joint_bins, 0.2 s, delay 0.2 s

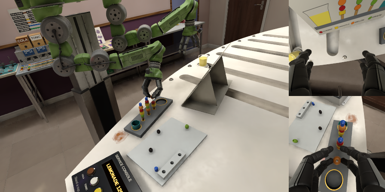R joints -47 -9 82 23 88 152 -35, 413 1 120, 10 -54 -84, -98 -19 0, 16, tips 18 -16 147, 18 16 147, -18 17 147, -18 -18 147. L joints 34 -6 95 29 74 -164 115, 447 442 241, 0 0 -100, -28 -96 0, 126, tips 18 74 147, 18 -74 147, -18 -74 147, -18 74 147. Torso joints 829. Base. Camera 881 -604 595, -55 65 -52, 80 58 -14

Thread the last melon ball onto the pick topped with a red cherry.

128 128 127 128 128 127 129 33 128 128 128 128 128 128 128 128 128 128 128 128 128 128 128 128 128 128 128 255 128 128 128 128 128 128 128 128 128 128 128 128 128 128 128 128
